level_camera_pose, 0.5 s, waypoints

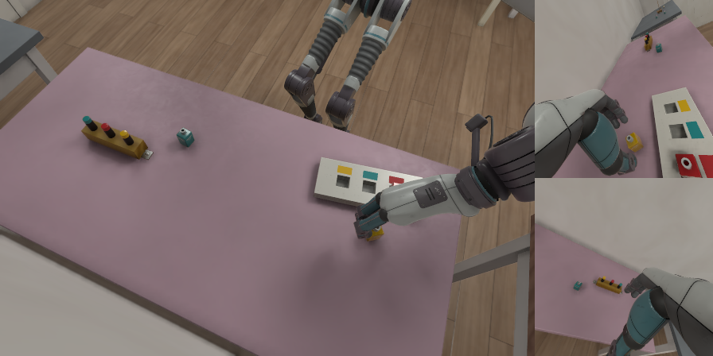R -258 359 694, 0 100 0, -60 0 -80, 119, tips 21 -14 152, 30 130 154, 6 130 155. L 230 568 208, -1 100 0, 98 1 19, 64, tips 21 -16 153, 34 -100 155, 9 -100 155. Camera 648, -1 88 48, 100 1 0
R436590423500600500440500420119t500500500i500500500m500500500 L557642302499600500598501519064t500500500i500500500m500500500

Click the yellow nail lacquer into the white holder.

R436590424 L557643301499600499598501521064
